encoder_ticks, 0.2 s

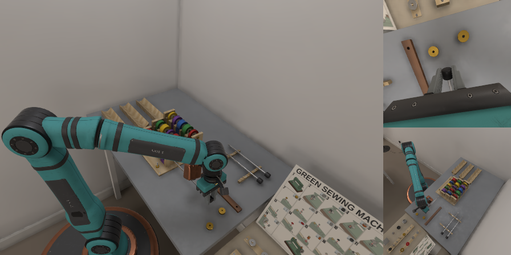R joints 10 -14 120 -5 72 -122, 502 -99 50, 3 -9 -100, -92 -39 0, 22. Camera 246 -585 811, 24 76 -61, 96 -26 6
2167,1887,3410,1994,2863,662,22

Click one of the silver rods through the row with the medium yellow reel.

2156,1882,3414,1996,2866,672,12
